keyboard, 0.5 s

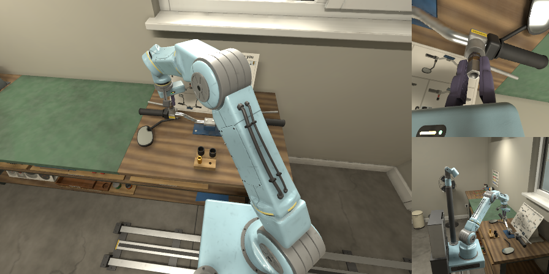R -162 494 529, 0 100 0, -91 0 -42, 17. Base. Camera 647, 0 81 58, 100 0 0

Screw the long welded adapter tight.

> d1 w8 e62 x17
